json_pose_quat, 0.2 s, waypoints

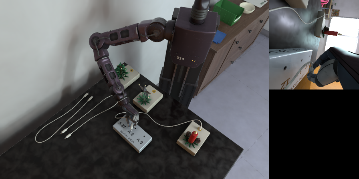R 415 -198 1079, 79 9 -61, -10 99 2, 1, tips 13 31 103, 13 53 105, 5 37 52, -9 36 47, -18 35 43. Base. Camera 856 -51 2071, -55 -16 -82, -28 96 0
{"arm": {"position": [0.415, -0.198, 1.079], "rotation": [0.441, -0.042, 0.896, 0.030], "gripper": 0.001, "thumb": [0.013, 0.031, 0.103], "index": [0.013, 0.053, 0.105], "middle": [0.005, 0.037, 0.052], "ring": [-0.009, 0.036, 0.047], "little": [-0.018, 0.035, 0.043]}, "base": [0.000, 0.000, 0.000]}

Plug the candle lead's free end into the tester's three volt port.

{"arm": {"position": [0.418, -0.198, 1.096], "rotation": [0.398, 0.016, 0.915, 0.057], "gripper": 0.000, "thumb": [0.013, 0.033, 0.102], "index": [0.013, 0.052, 0.104], "middle": [0.005, 0.037, 0.055], "ring": [-0.009, 0.035, 0.048], "little": [-0.018, 0.034, 0.044]}}
